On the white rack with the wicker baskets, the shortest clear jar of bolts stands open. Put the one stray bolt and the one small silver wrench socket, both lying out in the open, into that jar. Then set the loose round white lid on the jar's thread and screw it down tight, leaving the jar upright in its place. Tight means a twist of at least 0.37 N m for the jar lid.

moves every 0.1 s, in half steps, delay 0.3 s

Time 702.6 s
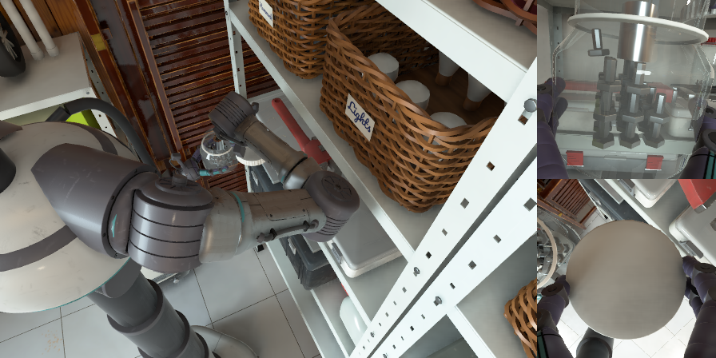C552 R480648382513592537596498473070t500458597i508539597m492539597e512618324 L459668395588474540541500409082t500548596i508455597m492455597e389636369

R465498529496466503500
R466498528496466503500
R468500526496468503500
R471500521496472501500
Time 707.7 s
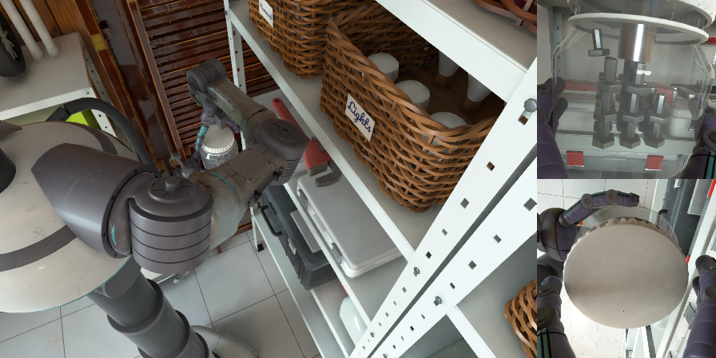C552 R461653395496600505579500561083t500450596i508550597m492550596e494612347 L459668395588474540541500409082t500548596i508455597m492455597e389635369

R500500498504404497500
R500500498504410497500
R500498500502442498500
R500498500500478500500
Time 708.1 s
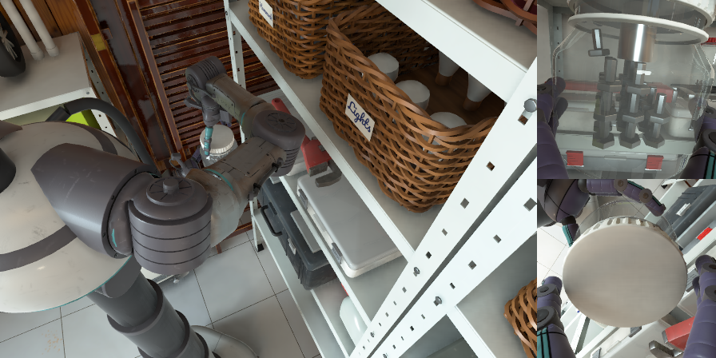C552 R461653395497600503528498596083t500450596i508550597m492550596e494609348 L459668395588474540541500409082t500548596i508455597m492455597e389635369

hold
R500500498500500500500t500502500i500498500m500497500
Rt500505500i500495500m500494500
Rt500505500i500495500m500494500
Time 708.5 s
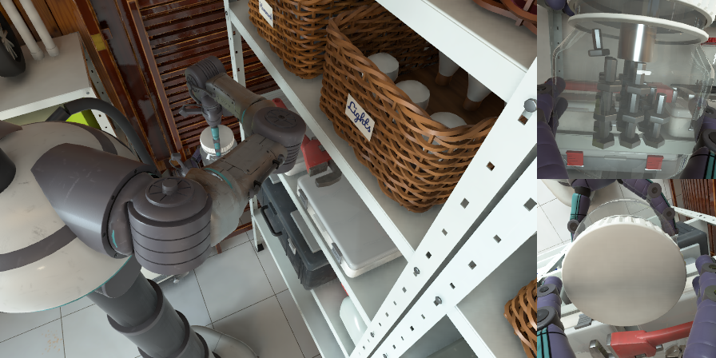C552 R461653395497600503485497599083t500450596i508550597m492550596e495608349 L459668395588474540541500409082t500548596i508455597m492455597e389635369

Rt500505500i500496500m500494500
Rt500504500i500496500m500494500
Rt500504500i500496500m500494500
Rt500498500i500496500m500494500
Ri500496499m500499500
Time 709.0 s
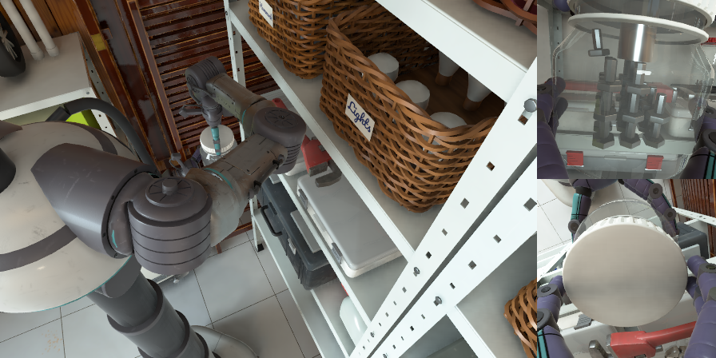C552 R461653395497600503485497599076t500456596i508544597m492542597e495608349 L459668395588474540541500409082t500548596i508455597m492455597e389635369

Ri500496500
Rt500507501i500497501m500494501
Rt500520502i500488502m500485501
Rt500531499i500478500m500476499
R500500500500504500500t500532498i500474499m500473498
R500500500500522500500t500532497i500474498m500472497
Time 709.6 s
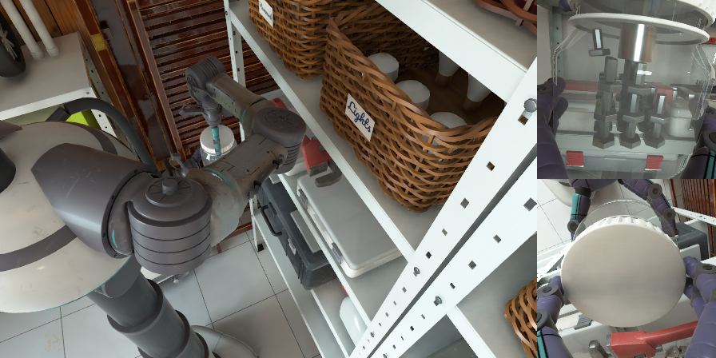C552 R461653395497600503485497599074t500455596i508540597m492539596e495608349 L459668395588474540541500409082t500548596i508456597m492455597e389635369

R500498500498546502500i500474498
R500498498498574502500e495514497
R500500498498594502500
R498500500498604502500
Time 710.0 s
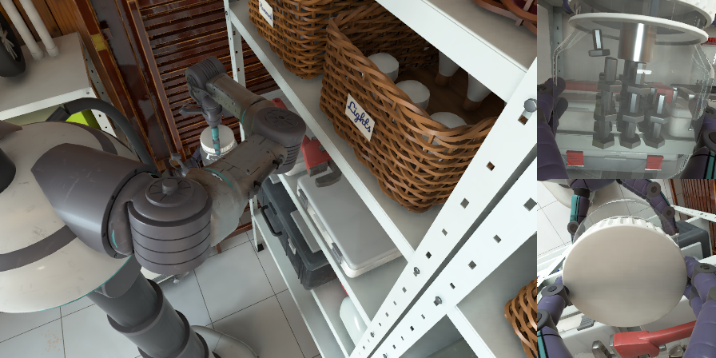C552 R461653395497600503491497600069t500458596i508539597m492539596e495608349 L459668395588474540541500409082t500548596i508456597m492455597e389635369

R500500500496606503500
R500500500497606505500e495514497
R498500498497606505500
R498498498498604502500
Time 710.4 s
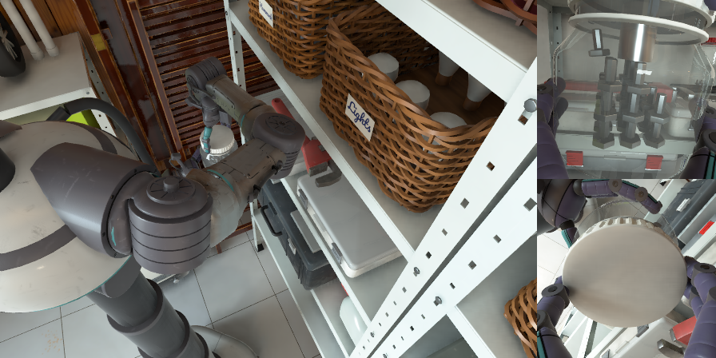C552 R461654395498600503552499586069t500458596i508538597m492538596e494611348 L459668395588474540541500409082t500548596i508456597m492455597e389635369

R498498500498604502500e491516497
R500500500496606503500
R500500500497606505500
R500498500498606502500
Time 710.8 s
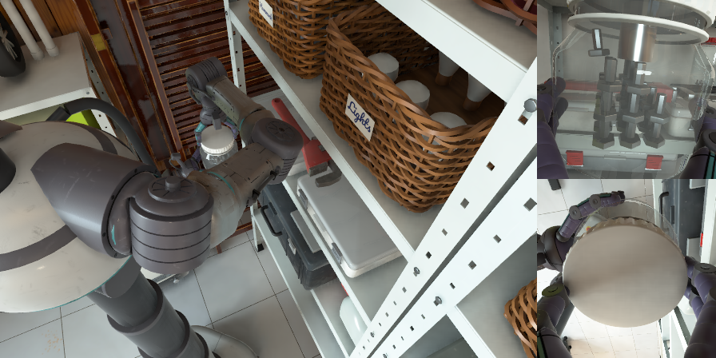C552 R461654395497600503597502526069t500458596i508539597m492539596e493613347 L459668395588474540541500409082t500548596i508456597m492455597e389635369

R498498498498606502500e489516496
R498500498496604503500e493510497
R500500500497604505500
R500498502499606504500e502498500 Li500537499m500529501
